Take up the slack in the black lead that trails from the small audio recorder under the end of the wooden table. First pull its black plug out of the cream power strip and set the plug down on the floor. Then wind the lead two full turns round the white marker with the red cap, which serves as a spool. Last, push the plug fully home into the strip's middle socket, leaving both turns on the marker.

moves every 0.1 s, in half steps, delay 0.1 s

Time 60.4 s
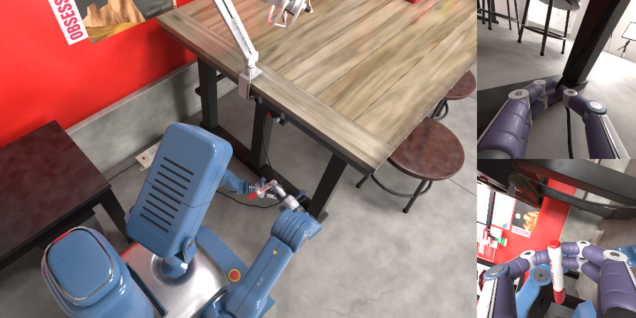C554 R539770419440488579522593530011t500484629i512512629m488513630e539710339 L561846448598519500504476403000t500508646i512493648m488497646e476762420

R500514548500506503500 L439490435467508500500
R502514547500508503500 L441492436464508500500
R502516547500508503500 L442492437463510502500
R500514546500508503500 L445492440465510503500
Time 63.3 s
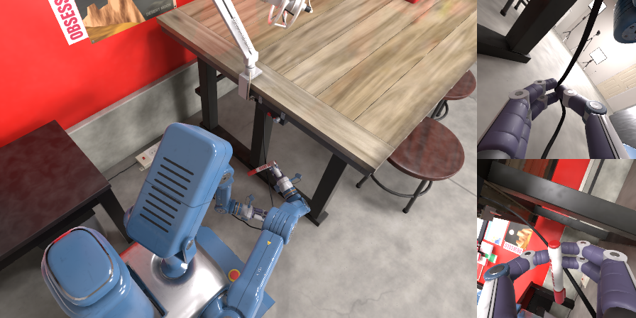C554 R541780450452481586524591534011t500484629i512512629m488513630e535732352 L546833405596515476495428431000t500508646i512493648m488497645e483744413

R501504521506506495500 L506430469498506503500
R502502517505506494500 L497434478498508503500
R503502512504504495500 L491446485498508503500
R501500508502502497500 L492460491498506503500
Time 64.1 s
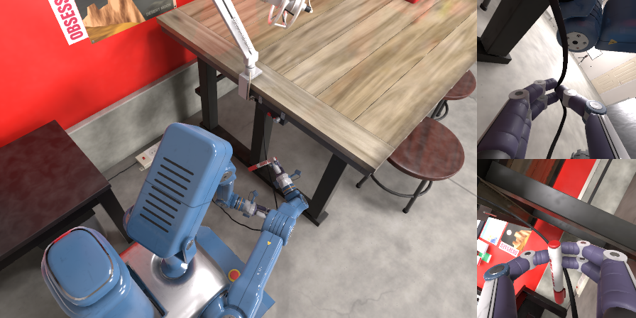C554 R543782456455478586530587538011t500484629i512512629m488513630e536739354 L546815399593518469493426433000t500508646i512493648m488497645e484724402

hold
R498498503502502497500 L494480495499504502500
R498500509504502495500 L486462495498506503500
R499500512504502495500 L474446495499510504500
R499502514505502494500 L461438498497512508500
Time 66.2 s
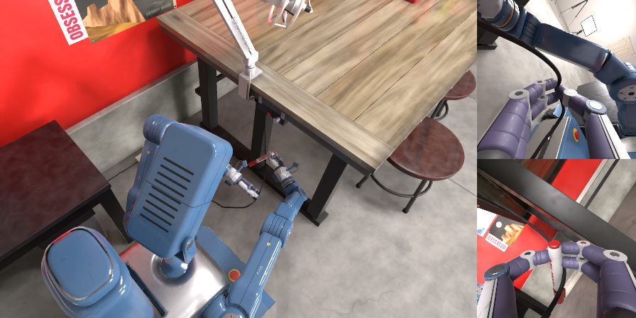C554 R541784465453482586543581540011t500484629i512512629m488513630e535748355 L523778407577530444489420441000t500508646i512493648m488497645e438692414

R492494501496496495500 L469444540498510509500
R490496500494494495500 L465436549498512509500
R491498495494494495500 L464436553498514509500
R491494493495494496500 L463438560498512509500
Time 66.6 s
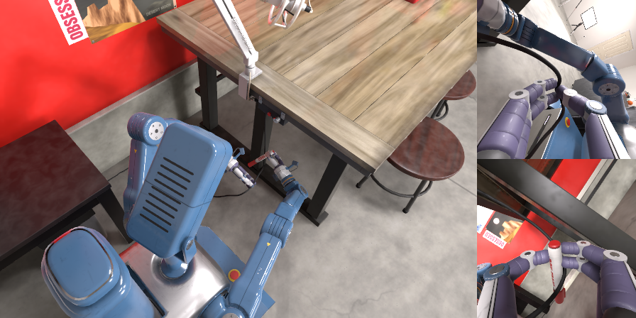C554 R540784466450486585544581539011t500484629i512512629m488513630e535748355 L516767416572534439489418443000t500508646i512493648m488497645e425691416

R489496491492494497500 L464442563498512509500
R487496490492494497500 L460446568498512509500
R489494489492492497500 L462454569498510509500m500527482
R488494486491492498500t500521486i500483491m500483491 L465464564499508507500
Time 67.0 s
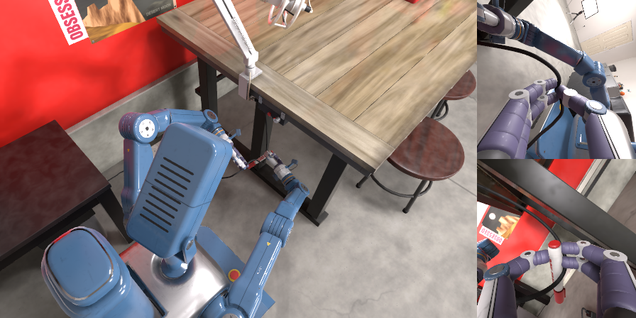C554 R538784465445492583545581537011t500484629i512512629m488513630e535745355 L507754431562538432490417445000t500508646i512493648m488497645e418694419

R491494483492492501500 L468472561501506506500
R491494485494494501500 L474480550500504503500
R494496488494496501500 L478488538499504502500
R495496491 L488494519
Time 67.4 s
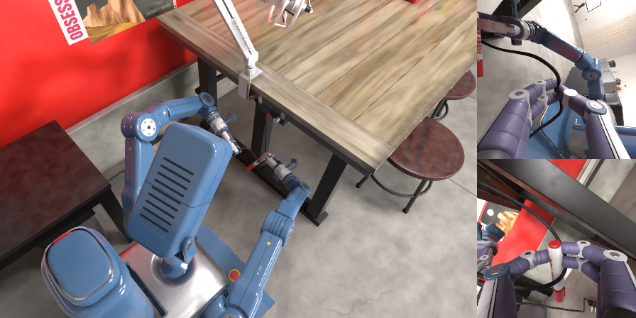C554 R537783463442496581543583535011t500484629i512513630m488513630e535742355 L501749442559540429491417446000t500508646i512493648m488497645e418697422

hold
hold
hold
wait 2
R495496491497498500500 L489496517502500501500
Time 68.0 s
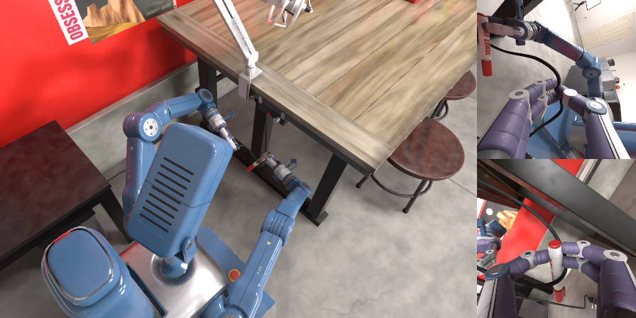C554 R537783462441498581543584534011t500484629i512513630m488513630e535741354 L500748445557540428491416446000t500508646i512493648m488497645e419698424

R491494485494494501500 L478496538
R490492480492492501500 L469502557500500503500
R490492474490492503500 L463512567
R489490471488492506500 L462528572501498498500
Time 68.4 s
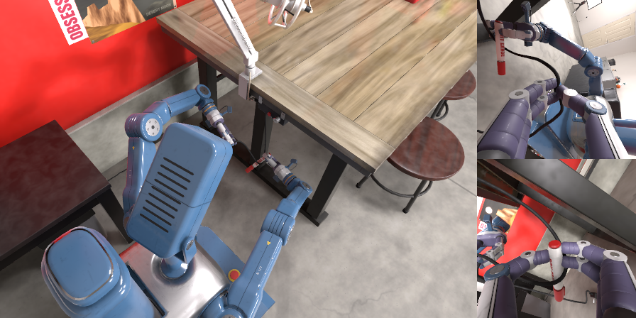C554 R536783459438501578541586531011t500484629i512513630m488513630e535737354 L495749454557541428492416446000t500508646i512493648m488498645e421705429

R489488469487490507500 L464544573502496497500
R490486467487490507500i500482490m500482489 L470562565502494497500
R491486465487490510500 L477576556504490495500
R493488469490492510500 L488578541503488492500
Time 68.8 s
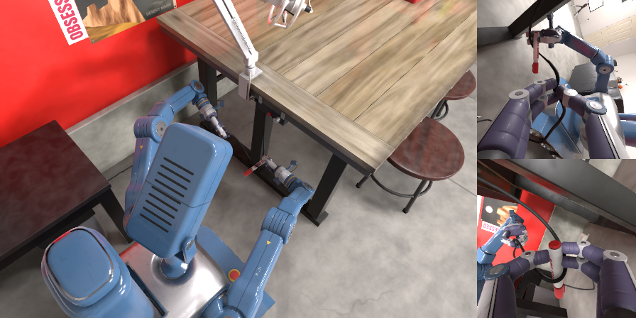C554 R534781454434505575535590526011t500485629i512513630m488513630e535732353 L489758468559541430492417445000t500508646i512493648m488498645e424715435

R495488474493494509500 L495574529503490492500
R493490479494494508500 L502562517503490492500
R495492486495496506500 L505546506504492495500
R497494490 L502526501
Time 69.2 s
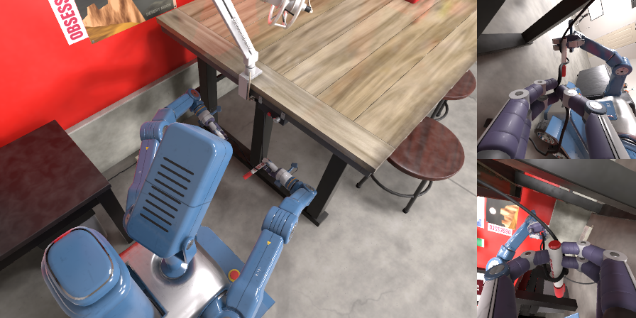C554 R533779449430505571527594520011t500485629i512512630m488513630e535728351 L488774476566538436491419443000t500508646i512493648m488498645e425726439

hold
R498496496500498500500
L498496496500498500500
R497498498
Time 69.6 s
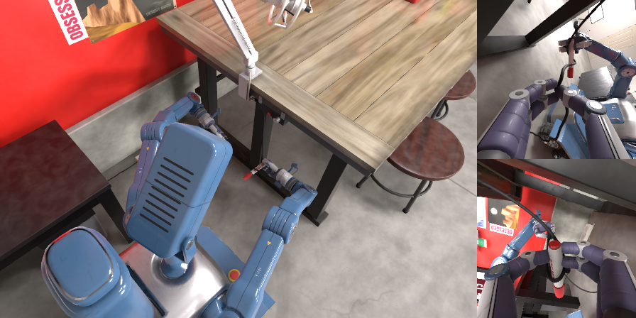C554 R533779448430505571526594520011t500485629i512512630m488513630e535728351 L488777476567539437492419442000t500508646i512494648m488498645e425726440

hold
hold
hold
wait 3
R498496493498500503500 L510514500501498498500
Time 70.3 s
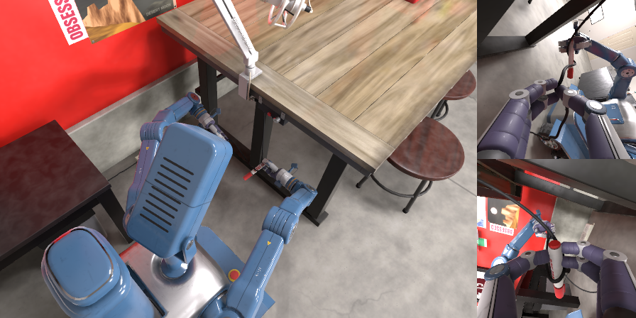C554 R533779448430505571526594520011t500485629i512512630m488513630e535728351 L488777476567538437492419442000t500508646i512494648m488498645e425726440

R499494489498498506500 L526530505501494496500
R498492486497498508500 L541546506502492494500
R498492483497498508500 L552556505503490492500
R498490483497498510500 L563562501503488490500
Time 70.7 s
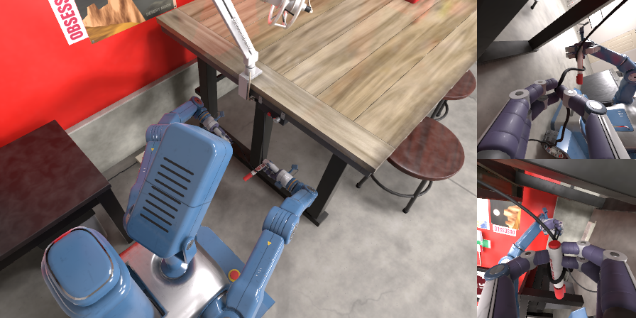C554 R533778446429503570522596518011t500485629i512512630m488513630e536727351 L495784478571537440492420441000t500508646i512494648m488498645e429730440

R499492484497498510500 L571564494503486490500
R499492484497500510500 L575562485503486490500
R499492484498500509500 L576560478504484488500
R499494484500500510500 L569562467504484488500
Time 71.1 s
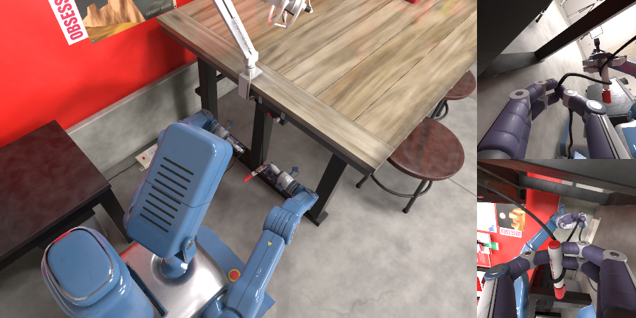C554 R533776443429499570515598516011t500485629i512512630m488513630e536725350 L513799476580531448491422438000t500508646i512494648m488498645e440740440

R500494487500502510500 L560562458504484488500
R501494488500504510500 L562562449503484487500
R501494488501504511500 L561556444501486488500
R502496491503504510500 L559550437503486490500
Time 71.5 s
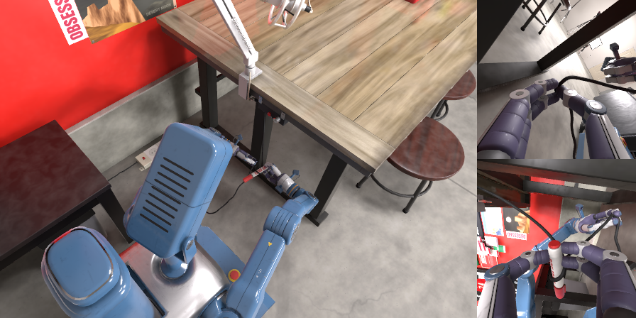C554 R534776441431495572509598516011t500485629i512512630m488513631e536725349 L525811468586525456490424436000t500508646i512494648m488498645e446741439

R501498493503504510500 L557542433503486490500
R501498496504504508500 L558534426503486490500
R502500497504506508500 L553528422503488490500
R501500498505506506500 L543520422502490491500i500532479
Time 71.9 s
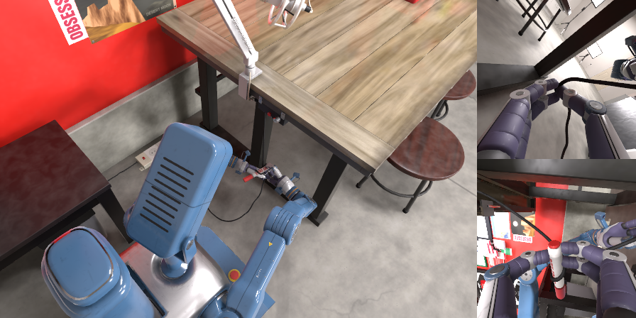C554 R535775440434489574503598518011t500485629i512512630m488513631e536725349 L538820454592519465490426434000t500508646i512495647m488498645e456742435

R500502500505506506500 L535514426501492493500
R498502499505506504500 L525508438499494494500
R498500499503504502500 L515504451500496497500
L506500472
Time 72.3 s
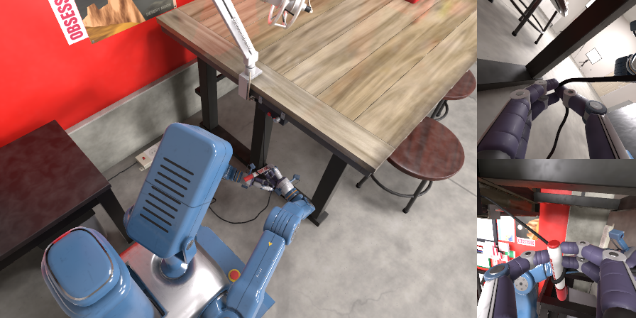C554 R536776441438483576501597522011t500485629i512512630m488513631e536727350 L545823439595514471490426433000t500508646i512495647m488498645e466741428

R497500498 L503500490500500500500
hold
hold
hold
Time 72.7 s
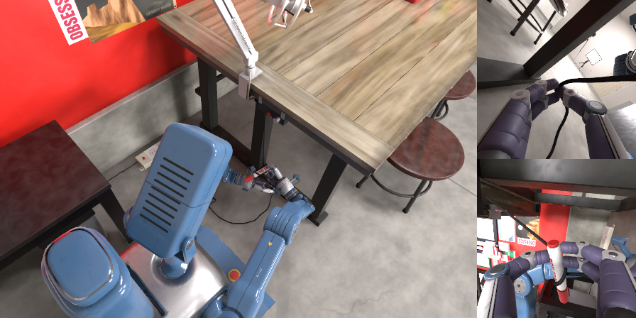C554 R536776441438483576502597523011t500485629i512512631m488514631e536727350 L545823438595514471490427433000t500508646i512495647m488498645e467740428

hold
hold
hold
hold
R497502498500502503500 L508498481498500499500
